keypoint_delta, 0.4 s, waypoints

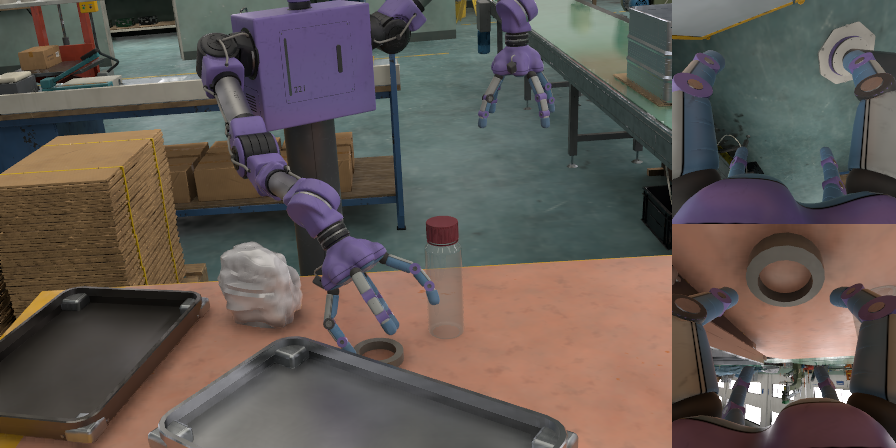R 40 704 1284, 47 77 -43, 88 -45 16, 164, tips 0 -92 179, 92 0 179, 0 92 179, -92 0 179. L 432 509 2004, 0 100 0, -90 0 -44, 195, tips 0 110 179, 110 0 179, 0 -110 179, -110 0 179. Camera 1626, -3 36 93, 100 9 0

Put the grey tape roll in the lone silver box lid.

R501535500495503499503499500t500500500i500500500m500500500r500500500
